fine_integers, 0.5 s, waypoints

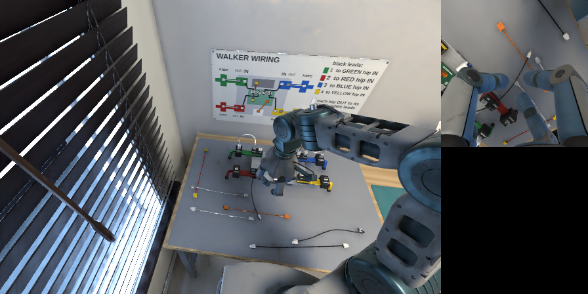R 418 76 204, 1 0 -100, -19 98 0, 21, tips 0 -24 157, 30 0 158, 0 16 158, -101 0 154. Base. Camera 17 178 806, 65 13 -75, 19 -98 0
41832,7613,20354,-2983,31220,-53,2128,0,-2441,15741,3009,0,15777,0,1587,15788,-10145,0,15384,0,0,0

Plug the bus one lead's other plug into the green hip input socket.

36419,7768,20062,-9979,29846,-41,2068,0,-2413,15815,3066,0,15824,0,1550,15772,-10150,0,15394,-4,1,-1
